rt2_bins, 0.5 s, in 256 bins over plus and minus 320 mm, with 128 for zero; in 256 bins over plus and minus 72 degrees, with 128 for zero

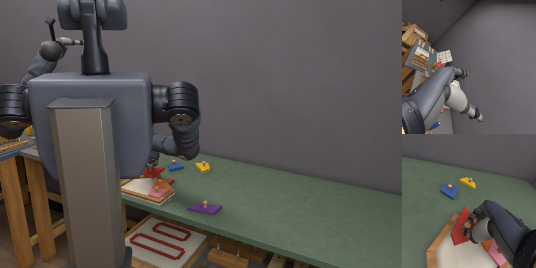R 573 -95 881, 21 4 -98, 26 -97 2, 4, tips 15 33 124, 16 58 125, 7 45 63, -10 43 56, -22 42 51. L 573 187 1445, 82 -57 2, -57 -82 -2, 96, tips 15 12 123, 21 -106 124, 4 -106 125, -13 -107 122, -28 -104 102. Base. Camera -853 -199 1515, 94 -9 -32, -9 -100 1

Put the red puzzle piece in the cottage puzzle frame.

0 122 145 121 128 128 119 255 128 128 128 128 128 128 128 128 128 128 128 128 128 128 128 128 128 128 128 128 128 0 128 128 128 128 128 128 128 128 128 128 128 128 128 128 128 128 128 128
